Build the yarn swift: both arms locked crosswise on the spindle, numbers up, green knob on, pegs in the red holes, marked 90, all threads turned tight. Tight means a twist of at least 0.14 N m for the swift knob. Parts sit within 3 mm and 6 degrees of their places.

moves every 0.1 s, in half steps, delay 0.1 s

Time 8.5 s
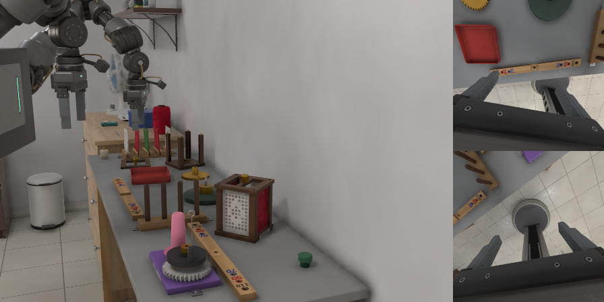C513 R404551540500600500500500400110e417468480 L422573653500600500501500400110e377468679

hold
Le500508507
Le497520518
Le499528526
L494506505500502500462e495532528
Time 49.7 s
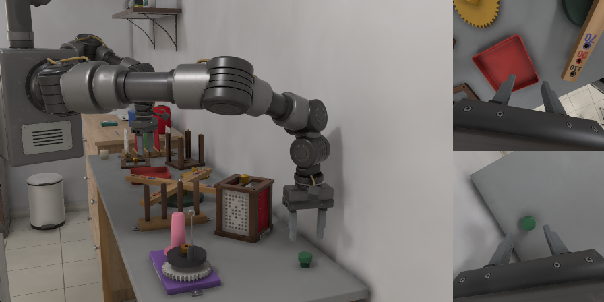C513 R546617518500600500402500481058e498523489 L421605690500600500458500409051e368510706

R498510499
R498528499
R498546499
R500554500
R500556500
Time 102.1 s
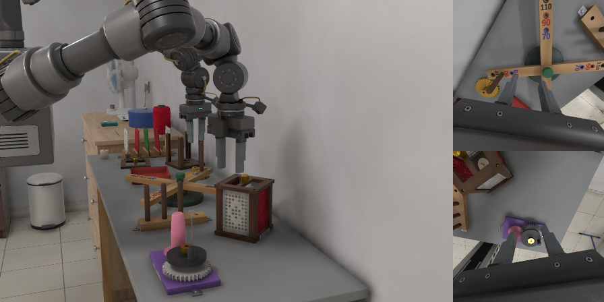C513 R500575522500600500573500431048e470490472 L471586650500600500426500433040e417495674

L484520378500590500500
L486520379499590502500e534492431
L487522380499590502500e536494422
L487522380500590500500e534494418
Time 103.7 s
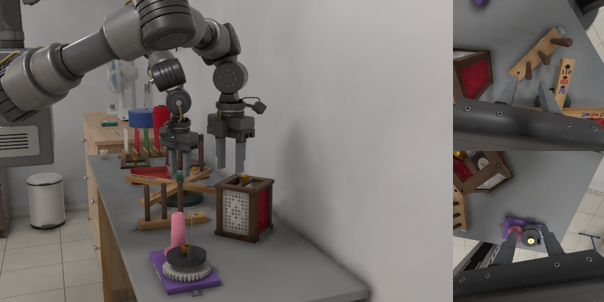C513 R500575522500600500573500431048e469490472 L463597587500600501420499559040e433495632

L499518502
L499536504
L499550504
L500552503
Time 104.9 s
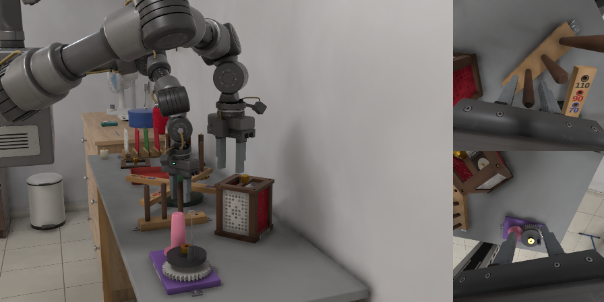C513 R500575522500600500573500431048e469490472 L463617588500600500420499559040e437512632

hold
hold
L500500500500500500460
hold
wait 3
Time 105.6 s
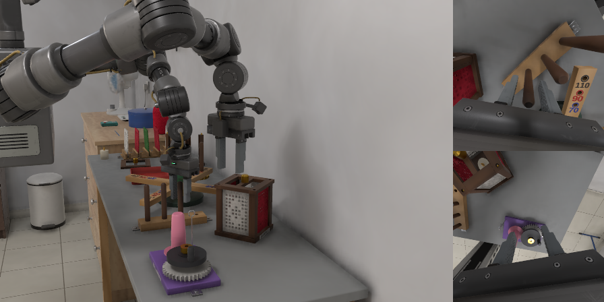C513 R500575522500600500573500431048e470490472 L463617588500600500420499559040e437512632

hold
hold
hold
hold
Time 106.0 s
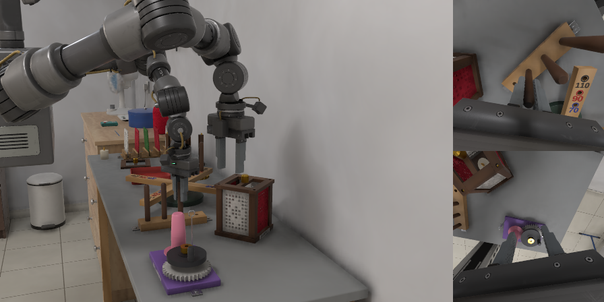C513 R500575522500600500573500431048e469490472 L463617588500600500420499559015e437512632

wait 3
L499476502
L498448503
L492418514
L481408530
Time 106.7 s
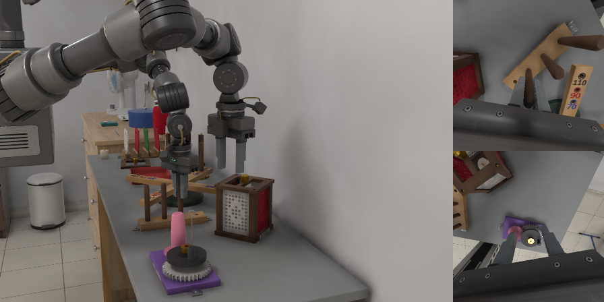C513 R500576522500600500573500431048e469490472 L463613588500600500420500559015e437509633

L464424560500496500500e467430570
L447452588500492500500
L437478605500490500500
L435492611499490502500
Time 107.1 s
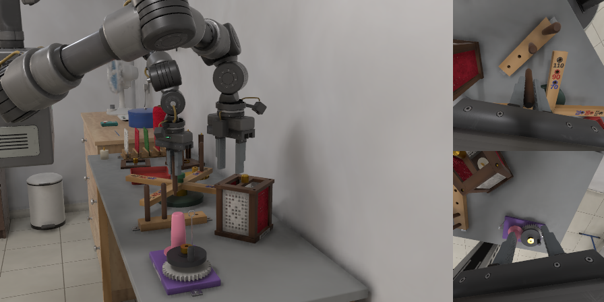C513 R500576522500600500573500431048e469490472 L457598598501600501418500557015e431497645

L434500613499490502500e449490609
L433502612500490500500e443490604
L433502612502490501500e436490600
L434500610502490501500
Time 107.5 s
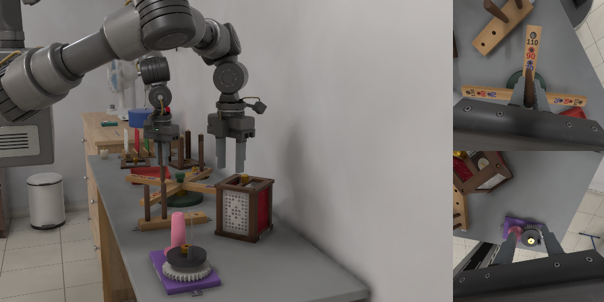C513 R500575522500600500573500431048e470490472 L443597623501600500414501551015e418494672

L434500610500490500500
L435500611500490500500
L437500605499492502500
L444500595502492501500e411526584
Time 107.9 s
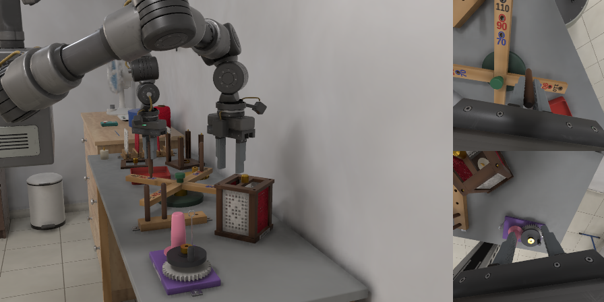C513 R500576522500600500573500431048e469490472 L432597642501600500411501546015e406495687

L453500577502494501500e424526566
L465500559502494501500e440518546
L482500532e468504521
L493500513
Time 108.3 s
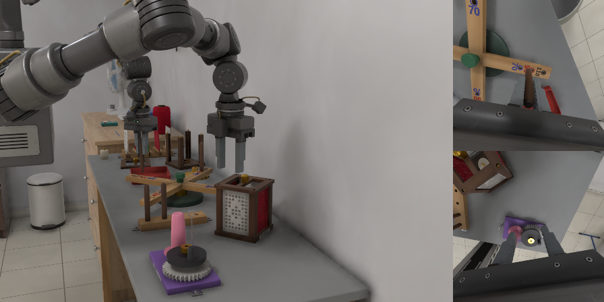C513 R500575522500600500573500431048e469490472 L423597657500600500409500542015e391499700

hold
hold
hold
hold
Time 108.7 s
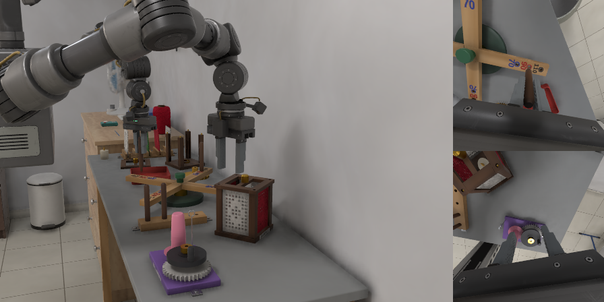C513 R500576522500600500573500431048e469490472 L422597659500600500409500541015e389499701

L497510500
L497520500
L499524502
L500518503e501524508
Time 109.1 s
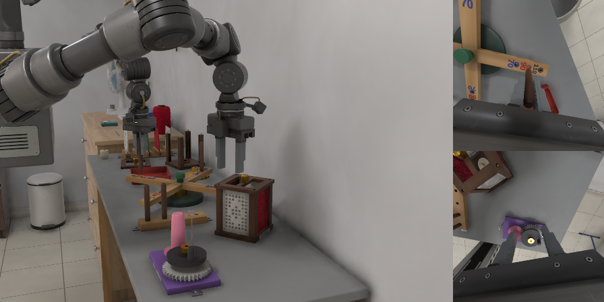C513 R500575522500600500573500431048e469490472 L422599659500600500409500541015e389500701

L500512500e499522509
L498510499e499522509
L500508500
L500506500
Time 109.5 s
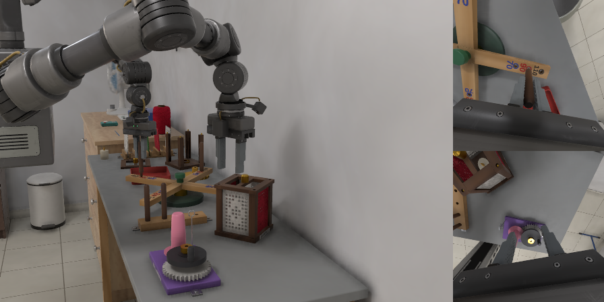C513 R500576522500600500573500431048e469490472 L422602659500600500409500541015e390504702

L500508500
L500510500
L500514500
L500516500
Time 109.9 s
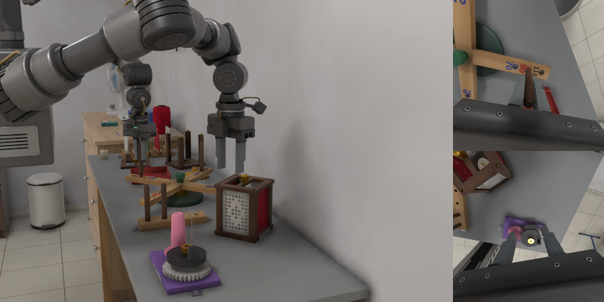C513 R500575522500600500573500431048e469490472 L422604659500600500409500541015e390506703

L500512500
hold
hold
hold
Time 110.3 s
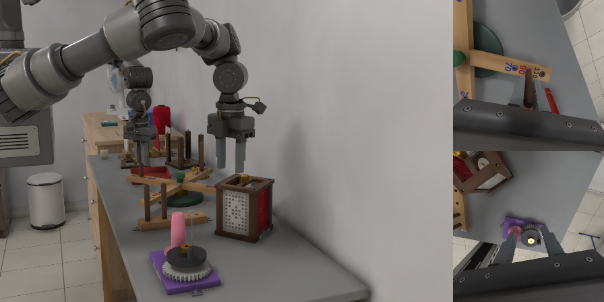C513 R500575522500600500573500431048e469490472 L422606659500600500409500541015e391508703

L498500499500500500521
hold
hold
hold
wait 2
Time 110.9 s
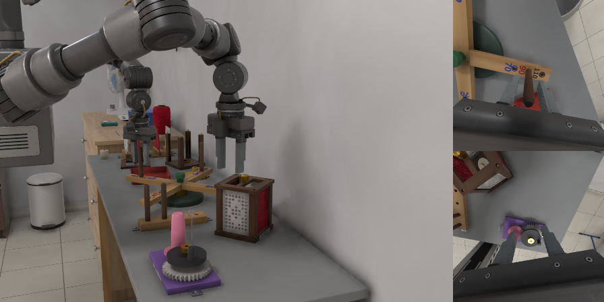C513 R500575522500600500573500431048e469490472 L422606659500600500409500541036e391508703

hold
hold
hold
hold
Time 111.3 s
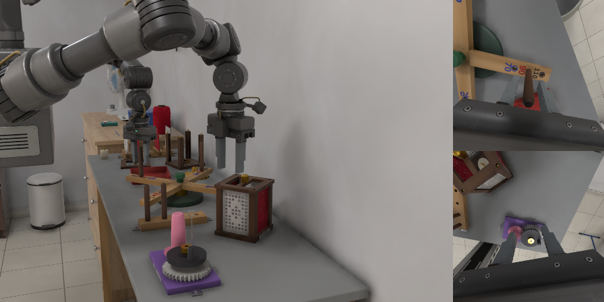C513 R500575522500600500573500431048e469490472 L422606659500600500409500541036e391508703

hold
hold
hold
hold
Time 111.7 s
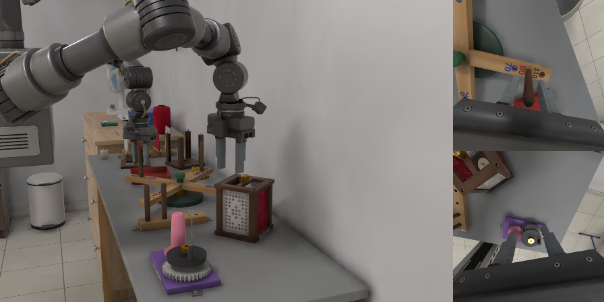C513 R500575522500600500573500431048e469490472 L422606659500600500409500541036e391508703

hold
hold
L500476500
L500448500
L500416500
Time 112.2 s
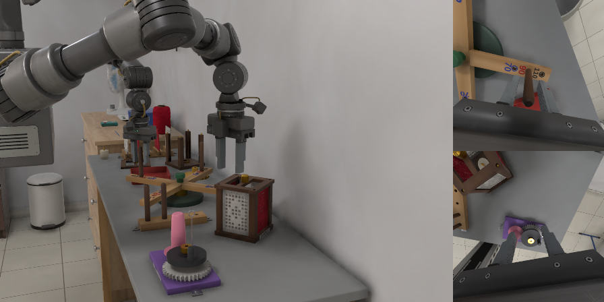C513 R500576522500600500573500431048e469490472 L422605659500600500409500541036e391507703

L501402496500500500504
L519406477500502500500e497432476
L538430451500506500500e533440457
L554470421500508500500e573464439
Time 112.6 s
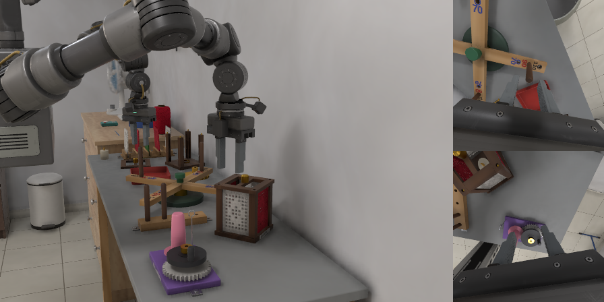C513 R500575522500600500573500431048e469490472 L423588658501600500409500542040e386496701

L554506401499510502500e596490428
L543526388499510502500
L529528380500510500500
L518528378501510498500
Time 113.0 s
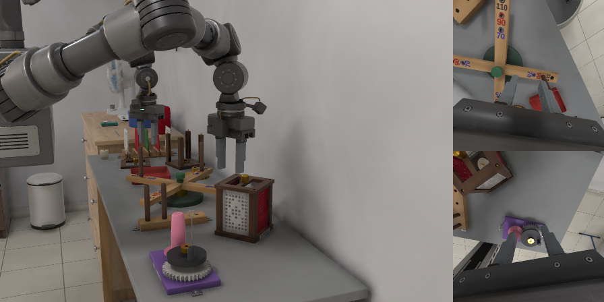C513 R500576522500600500573500431048e469490472 L432586640500600500412500547040e403491688

L514526377498510499500
L518526378498510499500e577514395
L526526378498510499500e571514391
L538524385500510500500e563516388
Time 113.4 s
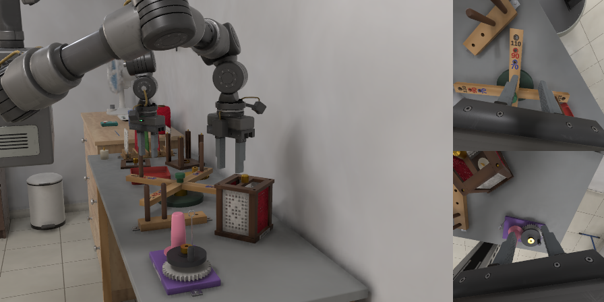C513 R500575522500600500573500431048e469490472 L436591617500600500415500553040e420494669

L549520387500508500500e553520391
L556516397500506500500e543520398
L553514408498506499500e532520410
L547510428e522516427
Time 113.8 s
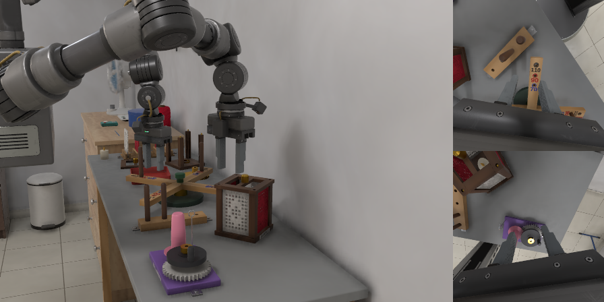C513 R500576522500600500573500431048e469490472 L444596595500600501418499558040e431498647

L534508448498504499500
L519504474
hold
hold
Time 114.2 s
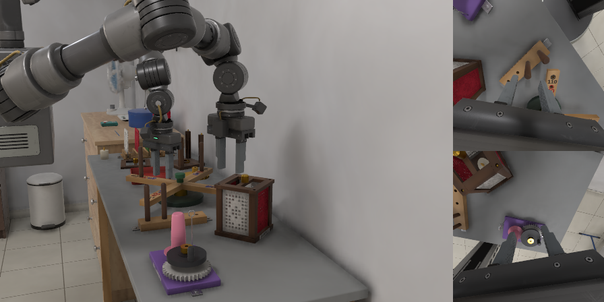C513 R500576522500600500573500431048e470490472 L451597583500600500420500560040e434500636

hold
L500500500
hold
hold
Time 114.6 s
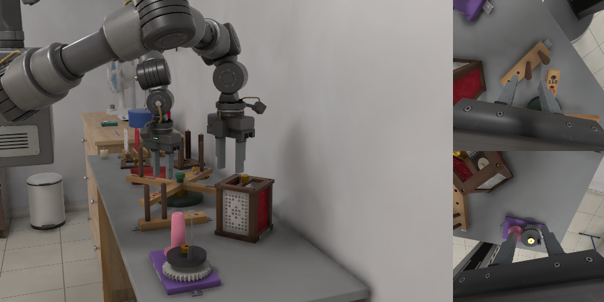C513 R500575522500600500573500431048e470490472 L451597583500600500420500560040e434500636

L500516500
L499536502
L499550502
L502554501
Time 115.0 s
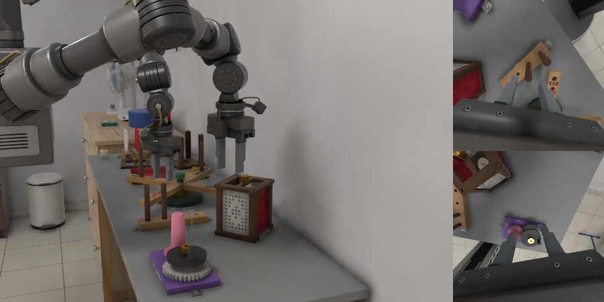C513 R500575522500600500573500431048e469490472 L451602583500600500420500560040e435505635

L500556500
L498554499
L500548500
L500542500
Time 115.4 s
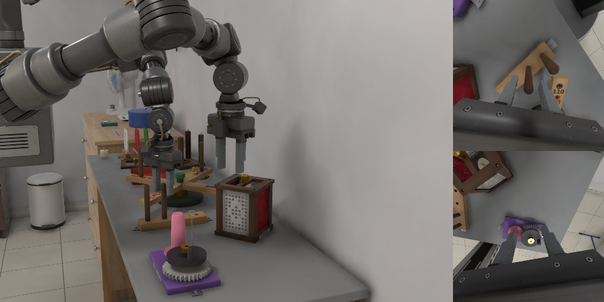C513 R500576522500600500573500431048e469490472 L451611583500600500420500560040e437511635

L500528500
hold
hold
hold
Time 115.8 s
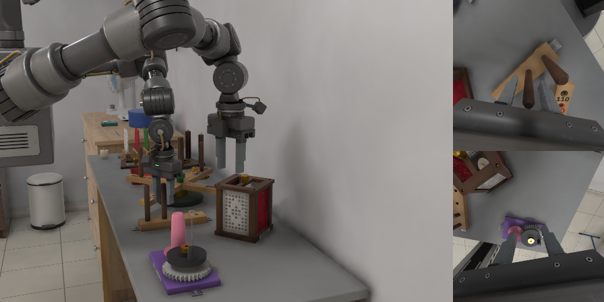C513 R500575522500600500573500431048e470490472 L452617583500600500420500560040e438516634

hold
L499498502500500500460
hold
L500500500
hold
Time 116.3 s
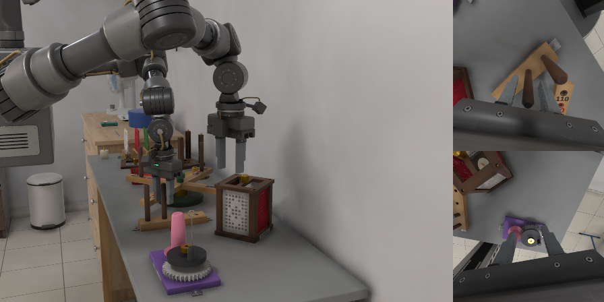C513 R500575522500600500573500431048e470490472 L451617583500600500420500560025e438516634

L500500500
hold
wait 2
L500476500e497476498
L502450501
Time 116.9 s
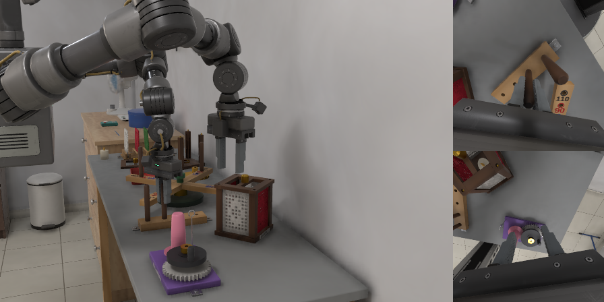C513 R500575522500600500573500431048e470490472 L452617583500600500420500560015e438516634

L514426515500498500500
L531422532500494500500
L557438558500490500500
L576464576500488500500
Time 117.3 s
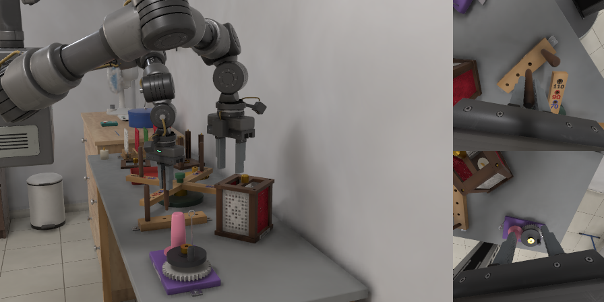C513 R500575522500600500573500431048e470490472 L454605586501600500419500558015e436506637

L586484589500488500500
L589490588500488500500e493496524
L589492588500486500500e496498512
L589490588501486498500
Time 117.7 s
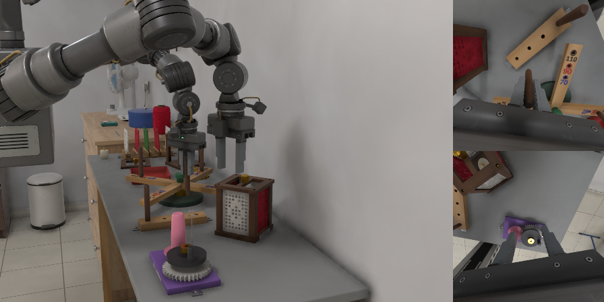C513 R500576522500600500573500431048e469490472 L470600601500600500415500552015e434504644

L583490584501488498500
L576492576501490498500
L562492561501490498500
L546494543
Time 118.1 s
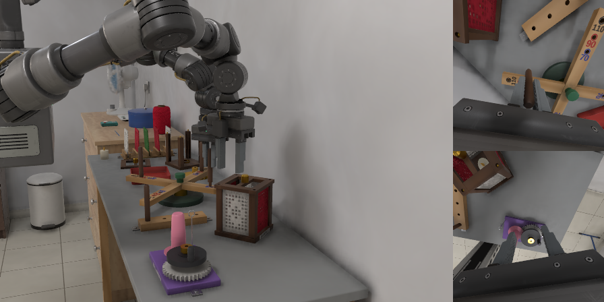C513 R500575522500600500573500431048e469490472 L488598619500600500410500544015e434506643

L525496523501496498500
hold
hold
L500500500
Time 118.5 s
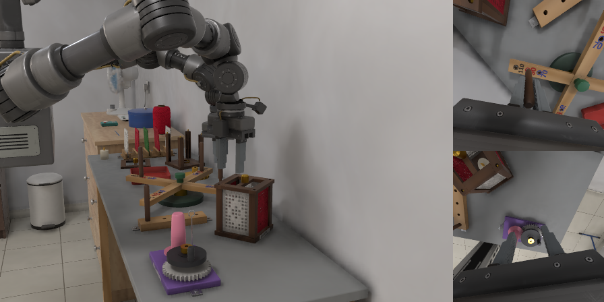C513 R500575522500600500573500431048e469490472 L493597623501600500409500541015e435507641

hold
hold
hold
L501506506
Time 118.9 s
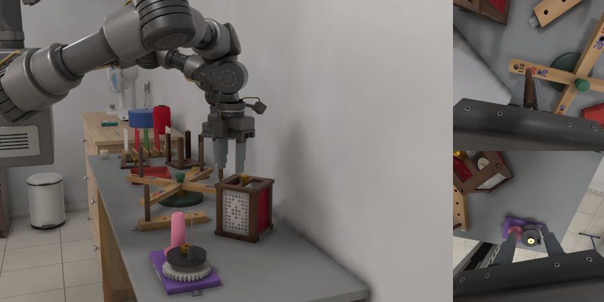C513 R500576522500600500573500431048e469490472 L493597624501600500409500541015e435507641

L503514510
L503516512499500502500
L505514511
L504510505
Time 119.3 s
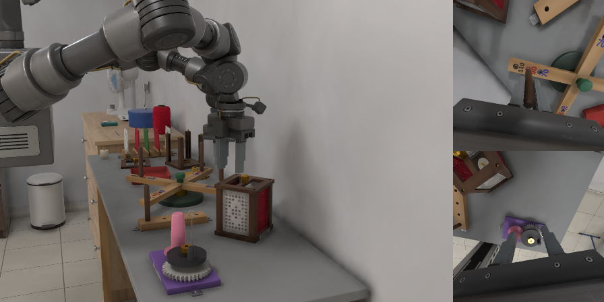C513 R500575522500600500573500431048e469490472 L493600625500600500409500541015e435509641

L502512501
L498510499
L499510502
L499508502
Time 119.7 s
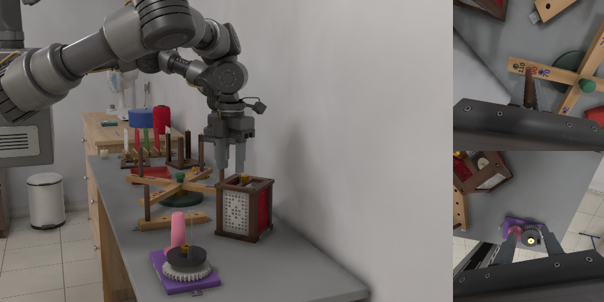C513 R500575522500600500573500431048e469490472 L494602625500600500409500541015e436511641

L500508500
L500506500
L500508500
L500512500
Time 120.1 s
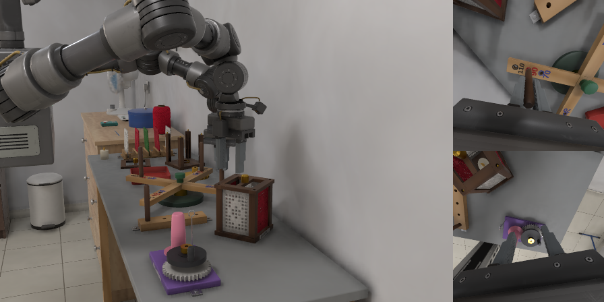C513 R500575522500600500573500431048e469490472 L494603626500600500409500541015e436512641

L500516500
L500512500
hold
hold
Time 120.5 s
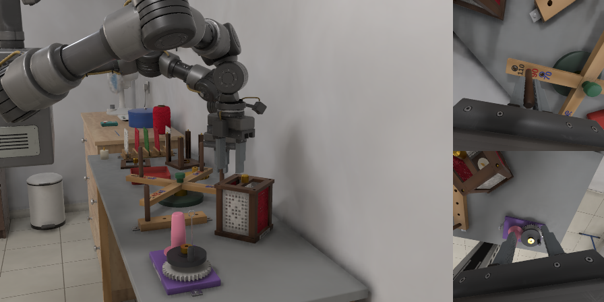C513 R500575522500600500573500431048e469490472 L494606626500600500409500541015e436514641

hold
hold
L500500500500500500521
hold
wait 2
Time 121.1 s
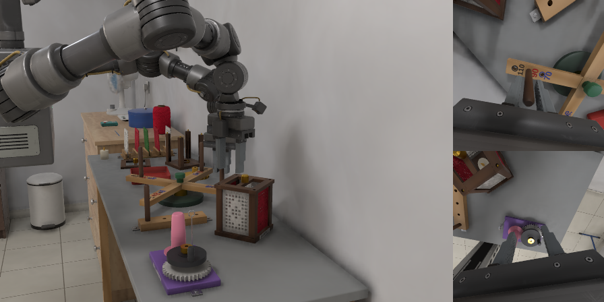C513 R500575522500600500573500431048e469490472 L494606626500600500409500541033e436514641

hold
hold
hold
L500476500
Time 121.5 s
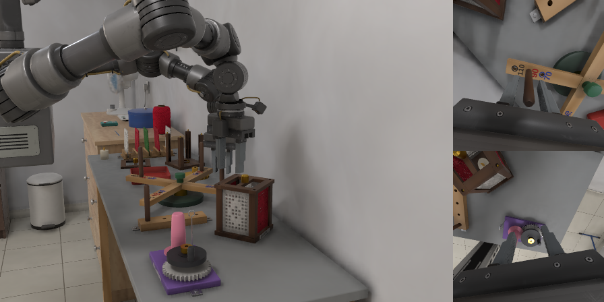C513 R500575522500600500573500431048e469490472 L494606626500600500409500541036e436514641

L498450499
L498418496
L491404489500500500504
L476412461
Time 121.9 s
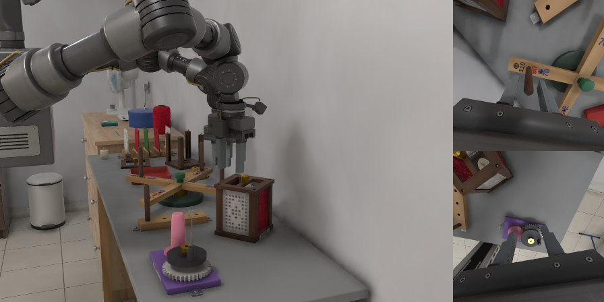C513 R500576522500600500573500431048e469490472 L494598625500600500409500541036e435508641

L458438431
L445478409e490464493
L437508403
L427526406
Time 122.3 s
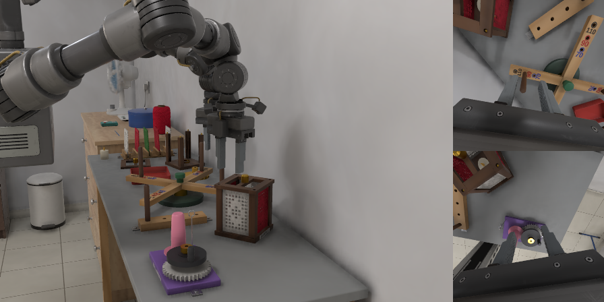C513 R500575522500600500573500431048e469490472 L487585614500600500409500541040e433498641

L418528412
L410528423
L401526429
L395524437e503508495
